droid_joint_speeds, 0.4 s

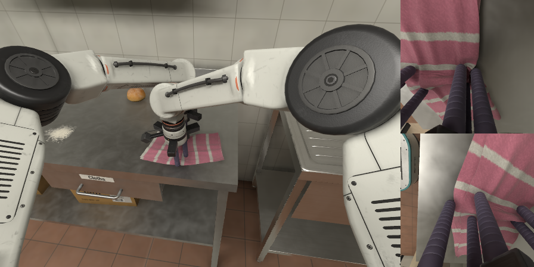R joints 129 -15 42 75 -15 -66 100, 606 154 895, 10 0 -100, 43 90 4, 37. L joints 117 18 44 68 -21 -89 -29, 709 160 893, -10 0 -100, 99 8 -10, 11. Torso joints 650. Camera 137 13 1418, 75 11 -65, 14 -99 0

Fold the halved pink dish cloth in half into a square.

[0.01, 0.00, -0.01, 0.01, -0.01, 0.03, 0.01, 0.85, 0.00, 0.01, 0.00, 0.02, 0.00, 0.00, -0.02, 0.96, 0.000]
